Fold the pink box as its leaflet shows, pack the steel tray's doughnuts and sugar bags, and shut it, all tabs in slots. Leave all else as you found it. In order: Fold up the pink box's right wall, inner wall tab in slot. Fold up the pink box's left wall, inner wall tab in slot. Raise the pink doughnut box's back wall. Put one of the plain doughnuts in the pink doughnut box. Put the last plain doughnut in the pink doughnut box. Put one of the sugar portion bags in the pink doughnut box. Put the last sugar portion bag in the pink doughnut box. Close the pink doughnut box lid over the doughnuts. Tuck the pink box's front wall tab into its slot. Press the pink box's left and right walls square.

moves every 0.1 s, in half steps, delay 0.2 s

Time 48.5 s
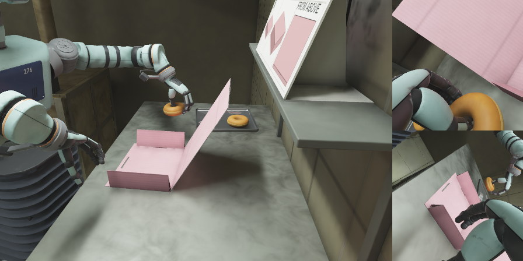C525 R442590387534594496519497598068t512499604i518580605m503579605e363567333 L485592478501600500408501538019t513478604i517446605m503445604e445562555

L453496379
L455496380e530504381
L454498382e519506379
L456514386
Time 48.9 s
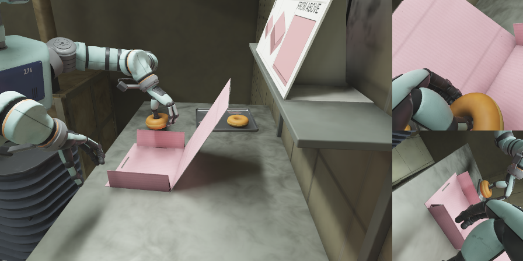C525 R442590387534594496519497598068t512499604i518580605m503579605e363567333 L475592451500600500408500538019t513478604i517446605m503445604e453562530

L462538397
L474576436
L487602474
L496586495
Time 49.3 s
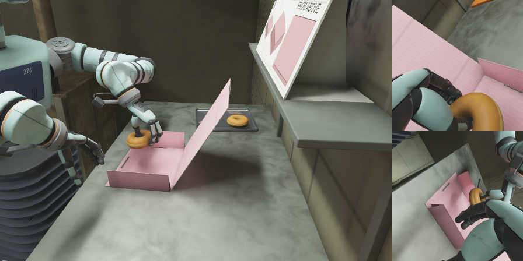C525 R442590386534594496519497598068t512499604i518580605m503579605e363567333 L466598427500600501408500538019t513478604i517446605m503446604e453567509

L498552503
L499524504
hold
L498498503
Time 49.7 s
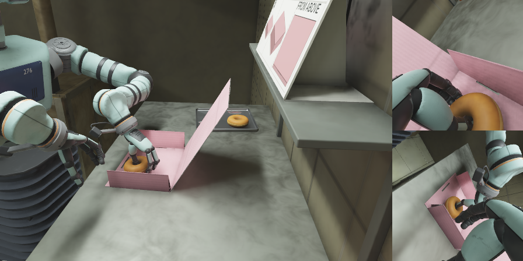C525 R442590387534594496519497598068t512499604i518580605m503579605e363567333 L465614425500600500408500538019t513478604i517446605m503446604e450575508

hold
Lt499493498i500505499m500501500
Lt500498500i500502500
Lt500501500i500499500m500499500
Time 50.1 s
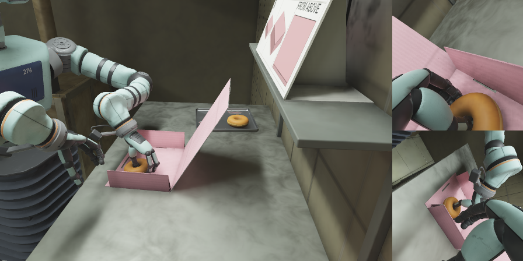C525 R442590386534594496519497598068t512499604i518580605m503579605e363567333 L465615424500600500408500539019t513478604i517446605m503446604e450576509

Lt501501500i500499500m500499500
Lt500501500i500498500m500498500
Lt500502500i500497500m500497500
Lt500506500i500493500m500494500
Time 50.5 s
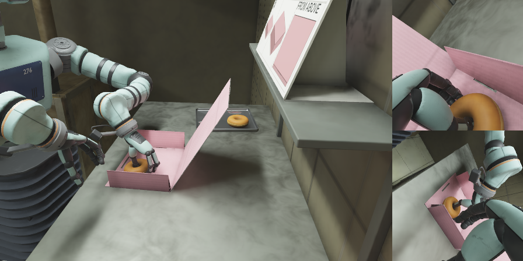C525 R442590386534594496519497598068t512499604i518580605m503579605e363567333 L465615425500600500408500539022t513480604i517445605m503444605e450576509

Lt500508500i500491500m500492500
Lt500506500
Lt500503500m501496500
hold
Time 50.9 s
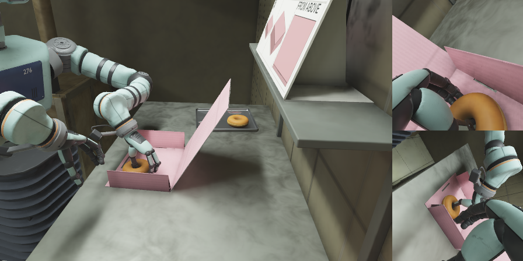C525 R442590386534594496519497598068t512499604i518580605m503579605e363567333 L465615425500600500408500539036t513486604i518437605m503437605e450576509

hold
L499490502t500502500i500497500m500497500
L499458502
L500422507t500502500
